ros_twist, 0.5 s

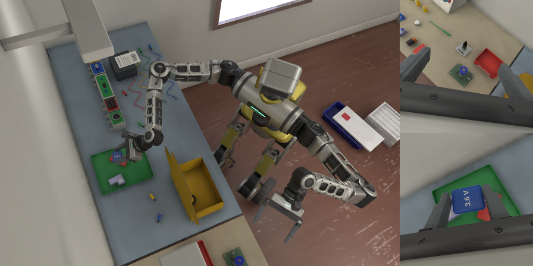R 613 -337 138, 59 -49 -64, -64 -76 0, 51. L 491 330 343, 80 12 -59, 15 -99 0, 110. Base. Camera 924 290 1575, -39 -27 -88, -66 75 6

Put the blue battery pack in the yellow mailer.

right_twist: {linear: {x: -0.151, y: 0.112, z: 0.134}, angular: {x: -0.01, y: 0.01, z: 0.15}}
right_gripper: {position: 0.048}
left_twist: {linear: {x: 0.000, y: 0.000, z: 0.000}, angular: {x: 0.00, y: 0.00, z: 0.00}}
left_gripper: {position: 0.110}
cmd_vel: {linear: {x: 0.000, y: 0.000}, angular: {z: 0.000}}
